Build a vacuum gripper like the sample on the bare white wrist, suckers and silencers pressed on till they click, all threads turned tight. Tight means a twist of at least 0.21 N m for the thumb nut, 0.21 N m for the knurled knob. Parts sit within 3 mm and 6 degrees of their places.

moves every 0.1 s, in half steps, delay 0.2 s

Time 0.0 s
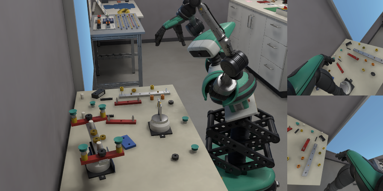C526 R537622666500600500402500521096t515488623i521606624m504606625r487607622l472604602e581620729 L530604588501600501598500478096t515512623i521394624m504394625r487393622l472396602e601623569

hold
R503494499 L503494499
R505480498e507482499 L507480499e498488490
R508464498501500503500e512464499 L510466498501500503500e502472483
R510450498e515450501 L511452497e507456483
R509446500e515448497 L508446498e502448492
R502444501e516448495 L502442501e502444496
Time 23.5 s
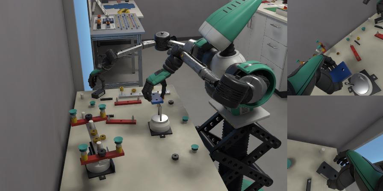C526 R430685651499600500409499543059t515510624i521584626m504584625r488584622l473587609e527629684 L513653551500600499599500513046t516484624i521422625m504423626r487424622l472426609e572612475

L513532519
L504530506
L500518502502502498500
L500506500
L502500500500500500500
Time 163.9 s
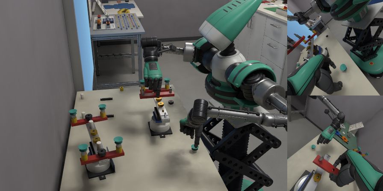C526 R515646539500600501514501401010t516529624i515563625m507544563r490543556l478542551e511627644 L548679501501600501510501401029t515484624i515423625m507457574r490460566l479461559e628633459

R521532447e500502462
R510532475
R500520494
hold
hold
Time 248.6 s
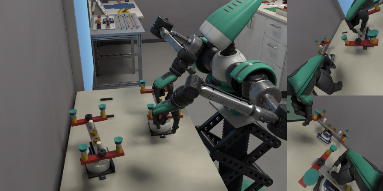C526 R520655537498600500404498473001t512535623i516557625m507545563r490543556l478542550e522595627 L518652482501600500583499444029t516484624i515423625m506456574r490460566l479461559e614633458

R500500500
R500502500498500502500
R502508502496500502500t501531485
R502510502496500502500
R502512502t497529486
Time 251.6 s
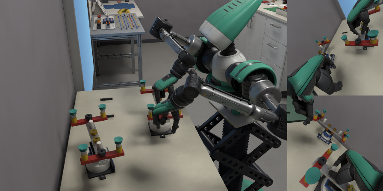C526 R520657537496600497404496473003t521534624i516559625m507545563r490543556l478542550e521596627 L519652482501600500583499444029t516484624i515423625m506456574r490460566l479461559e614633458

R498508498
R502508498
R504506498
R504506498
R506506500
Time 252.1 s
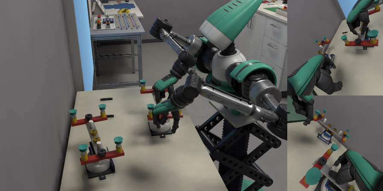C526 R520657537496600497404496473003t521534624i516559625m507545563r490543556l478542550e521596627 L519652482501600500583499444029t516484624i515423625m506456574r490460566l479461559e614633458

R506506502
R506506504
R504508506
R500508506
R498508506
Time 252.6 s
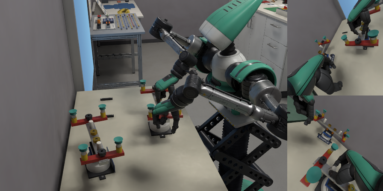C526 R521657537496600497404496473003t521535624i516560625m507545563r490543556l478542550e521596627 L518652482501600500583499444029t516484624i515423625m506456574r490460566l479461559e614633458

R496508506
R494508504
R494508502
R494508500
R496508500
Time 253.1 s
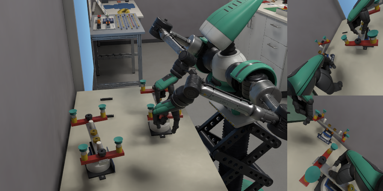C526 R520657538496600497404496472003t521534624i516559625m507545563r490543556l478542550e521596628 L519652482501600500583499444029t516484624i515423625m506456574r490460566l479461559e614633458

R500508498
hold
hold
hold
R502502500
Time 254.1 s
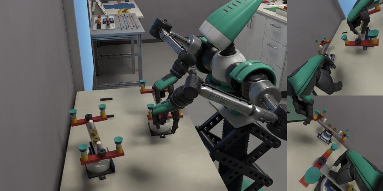C526 R520657538497600498404496473003t521534624i516560625m507545563r490543556l478542550e521596627 L518652482501600500583499444029t516484624i515423625m506456574r490460566l479461559e614633458

hold
hold
R500498502498500498500
R500500506496500498500
R500502506
R498506502
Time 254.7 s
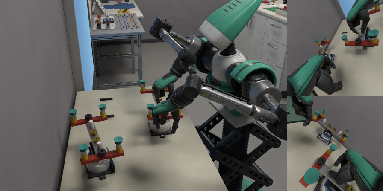C526 R520656538498600497404497473003t521534624i516560625m507545563r490543556l478542550e521596628 L518652482501600500583499444029t516484624i515423625m506456574r490460566l479461559e614633458

R498510500t498531485i507466482
R500512500
R502512500e500498502
R502514502e500500498
R502518502e498502500
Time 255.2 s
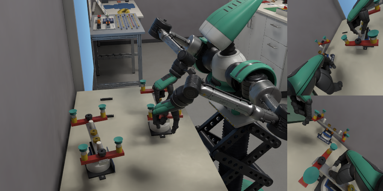C526 R520657538497600496404496473003t521534624i516559625m507545563r490543556l478542550e521597629 L518652482501600500583499444029t516484624i515423625m506456574r490460566l479461559e614633458

R500524500
R500528502
R498500500500500500500
R498498502502500498500
hold
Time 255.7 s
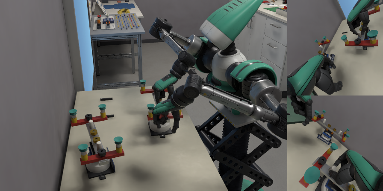C526 R520658538497600495404495473003t521535623i516560625m507545563r490543556l478542550e521597629 L519652482501600500583499444029t516484624i515423625m506456574r490460566l479461559e614633458

hold
R502502502
hold
hold
R502498502
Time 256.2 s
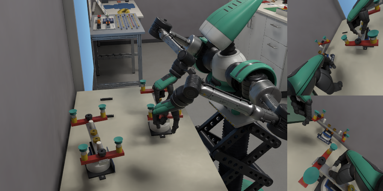C526 R520657538497600496404496473003t521534623i516560625m507545563r490543556l478542550e521597629 L519652482501600500583499444029t516484624i515423625m506456574r490460566l479461559e614633458

R502496502
hold
R500496500
hold
hold
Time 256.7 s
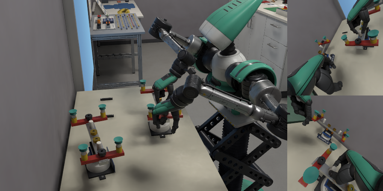C526 R520657538497600496404496473003t521534624i516559625m507545563r490543556l478542550e521597629 L518652482501600500583499444029t516484624i515423625m506456574r490460566l479461559e614633458

hold
R500502500
R500506500
R498508502
R496506502
R496506500
R498506498
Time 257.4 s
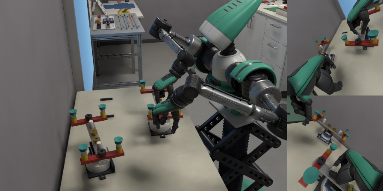C526 R520657538497600496404496473003t521534624i516559625m507545563r490543556l478542550e521597629 L518652482501600500583499444029t516484624i515423625m506456574r490460566l479461559e614633458

R500506496
R502506496
R504504498
R506504500t500532485i507467482
R506504502
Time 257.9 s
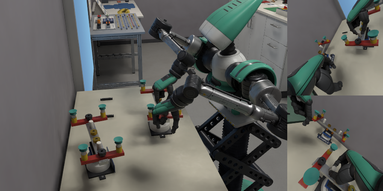C526 R520657538497600496404496473003t520534623i516560625m507545563r490543556l478542550e521597628 L518652482501600500583499444029t516484624i515423625m506456574r490460566l479461559e614633458

R506506502
R504506504
R504506506
R499506508
R498506506
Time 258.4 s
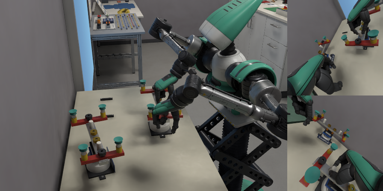C526 R521657538497600496404496473003t520534623i516560625m507545563r490543556l478542550e521597628 L518652482501600500583499444029t516484624i515423625m506456574r490460566l479461559e614633458

R496506504
hold
R494506502
R494506500
R498506498
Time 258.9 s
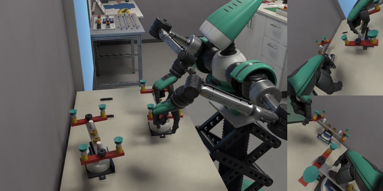C526 R520657538497600495404496473003t521534624i516559625m507545563r490543556l478542550e521597629 L519652482501600500583499444029t516484624i515423625m506456574r490460566l479461559e614633458

R504500498
hold
hold
hold
R502502498
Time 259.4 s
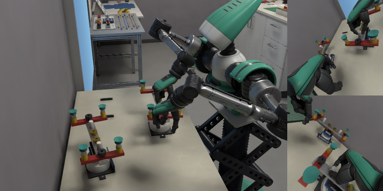C526 R520658538497600496404496473003t521534624i516559625m507545563r490543556l478542550e520597629 L518652482501600500583499444029t516484624i515423625m506456574r490460566l479461559e614633458

R500506500
R500510500
R500512500
R502512500
R502514500
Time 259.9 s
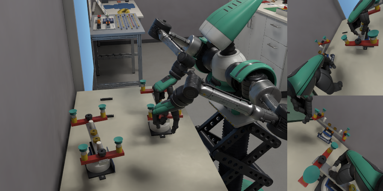C526 R520659538497600496404496473003t520534624i516559625m507545563r490543556l478542550e520598629 L518652482501600500583499444029t516484624i515423625m506456574r490460566l479461559e614633458

R500518500
R500524500
R500528500e498504496
R498500498500500500500
R500500500502500498500
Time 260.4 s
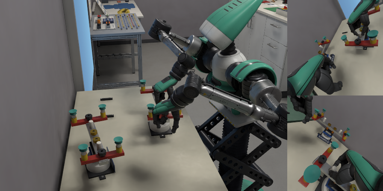C526 R520660538497600495404495473003t520534623i516560625m507545563r490543556l478542550e520598628 L519652483501600500583499444029t516484624i515423625m506456574r490460566l479461559e614633458

hold
R500502500
hold
hold
R500498500500498498500
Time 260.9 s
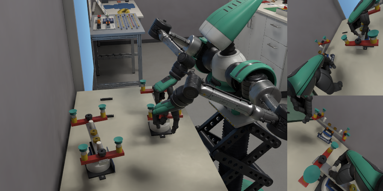C526 R520660538497600496404496473003t520534624i516560625m507545563r490543556l478542550e520598629 L518652482501600500583499444029t516484624i515423625m506456574r490460566l479461559e614633458

R500494500
hold
hold
hold
R502498500t499517494i503482493
R502500500t500499500i500499500
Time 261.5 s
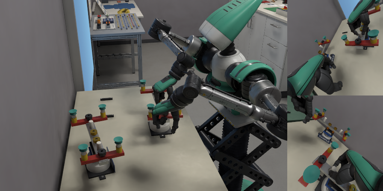C526 R520660538498600496404497472003t520534624i516559625m507545563r490543556l478542550e520598629 L518652482501600500583499444029t516484624i515423625m506456574r490460566l479461559e614633458

Ri500501500
Rt500499500i500501500
Rt500499500i500501500
Rt500498500i500502500
Rt498492500i500508499m500499504r500498503l500498503
R500498502t496487500i500514499r500497504l500499503
R497486512t496488500m500498505r500498507l501498506
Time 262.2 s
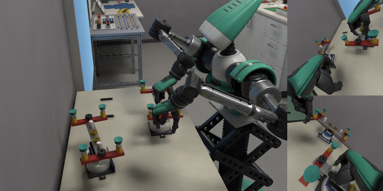C526 R520660538498600496404497472009t521531624i515564626m507545563r490543556l478542550e520598629 L518652482501600500583499444029t516484624i515423625m506456574r490460566l479461559e614633458

R494470526t497492500i500507500m499500506l501499503
R489458551m499500506r500499503
R483450573t499499500m500501505r500500502l500500502
R480446587r500500502
R480448591t499500500r500500502
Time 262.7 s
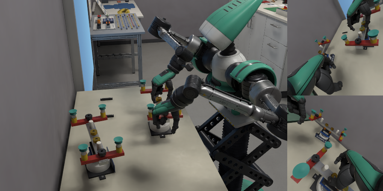C526 R518653546498600495404497472028t516517624i515577625m506543572r490540563l478540556e520597636 L518652482501600500583499444029t516484624i515423625m506456574r490460566l479461559e614633458

R480454585r500500502l501500502
R483462573e525502576
R487478553
R494494534
R497502516
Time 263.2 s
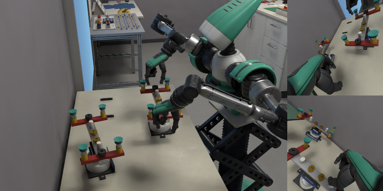C526 R512641566498600495404496472029t515517624i515577625m507544574r490540566l479539559e524598660 L518652482501600500583499444029t516484624i515423625m506456574r490460566l479461559e614633458

R498502506
hold
hold
hold
hold
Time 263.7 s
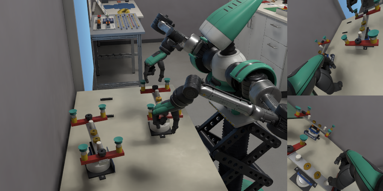C526 R511642570498600496404497472029t515517624i515577625m507544574r490540566l479539559e525599664 L518652482501600500583499444029t516484624i515423625m506456574r490460566l479461559e614633458

hold
hold
hold
hold
hold
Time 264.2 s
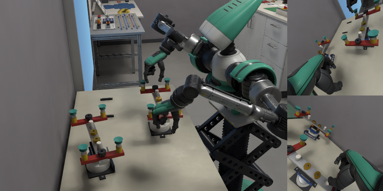C526 R511642570498600496404497472029t515517624i515577625m507544574r490540566l479539559e525599664 L518652482501600500583499444029t516484624i515423625m506456574r490460566l479461559e614633458

done
